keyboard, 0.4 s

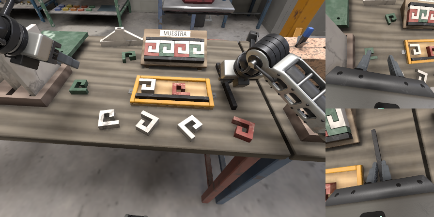R 221 352 428, 0 82 57, 100 0 0, 13. L -265 245 374, 21 79 58, 94 0 -33, 48. Base. Camera 379, 0 76 65, 100 0 0

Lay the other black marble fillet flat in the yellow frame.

R> r18 x13
